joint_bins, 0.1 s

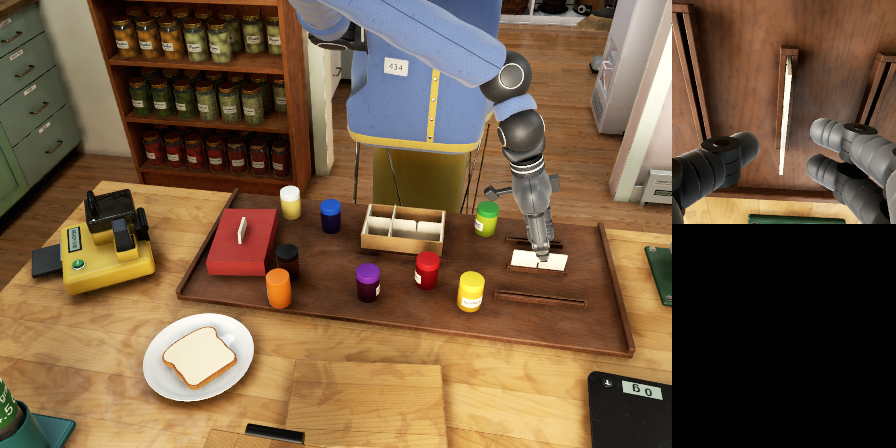R joints 123 -2 -114 100 -40 24 18, 635 327 952, -2 31 -95, -100 -5 0, 37, tips 0 -30 177, 15 29 178, -15 29 178. Torso joints 565. Base. Camera 1587 162 1714, -76 -21 -62, -24 97 -3

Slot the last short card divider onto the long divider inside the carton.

127 128 127 128 128 127 128 24 128 130 128 128 127 128 128 126 128 128 128 128 128
